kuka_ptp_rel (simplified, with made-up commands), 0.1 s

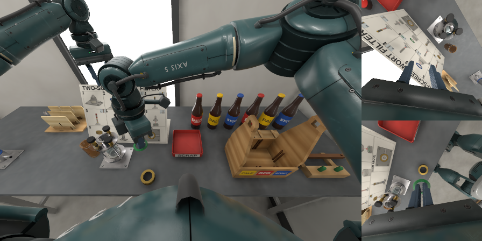R joints 113 -8 -101 91 -65 73 144, 320 140 239, -4 5 -100, -77 -64 -1, 7. L joints 102 45 -82 72 93 -108 63, 539 320 329, 0 0 -100, -58 81 0, 40. Torso joints 419. Base. Head 3 45. Camera 110 4 549, 71 4 -70, 5 -100 0

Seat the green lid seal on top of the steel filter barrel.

R: PTP_REL {A1 0.02, A2 -0.09, A3 0.01, A4 -0.05, A5 0.01, A6 0.02, A7 0.05}
R: GRIP(11.0)
L: PTP_REL {A1 0.00, A2 0.11, A3 0.02, A4 0.09, A5 0.02, A6 0.01, A7 -0.01}
SET_base({forward -1.4, left 12.4, turn_left -0.19})
